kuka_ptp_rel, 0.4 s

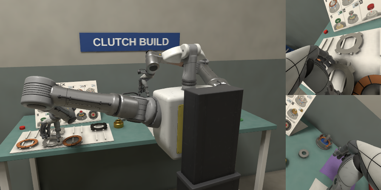R joints 101 42 -65 103 -108 94 -99, 562 16 213, 0 0 -100, 100 0 0, 104, tips 9 -10 133, 25 112 135, 7 113 135, -11 113 131. L joints 77 116 -106 129 43 -49 92, 469 590 37, 0 0 -100, -79 -61 0, 80, tips 11 -4 135, 25 -101 135, 7 -100 136, -11 -100 132. Torso joints 647. Base. Camera -757 542 564, 90 -36 -25, -37 -93 0

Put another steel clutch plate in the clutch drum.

L: PTP_REL {A1 -0.31, A2 0.16, A3 -0.23, A4 0.83, A5 -2.49, A6 -0.89, A7 2.44}
L: GRIP(103.7)
L: SET_thumb({thumb_x -1.5, thumb_y 12.3, thumb_z -3.2})
L: SET_index({index_x 0.3, index_y -12.8, index_z -2.7})
L: SET_middle({middle_x 0.1, middle_y -13.2, middle_z -2.2})
L: SET_ring({ring_x -0.1, ring_y -13.6, ring_z -2.4})
